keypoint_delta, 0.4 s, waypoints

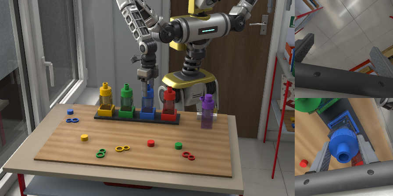R 3 701 1591, -1 100 0, 47 0 88, 50. L 640 392 1885, 0 100 0, 88 0 48, 110. Base. Camera 847, 0 42 91, 100 0 0

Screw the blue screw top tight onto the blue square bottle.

R500501500495500491505500509 L500500500 B500500500
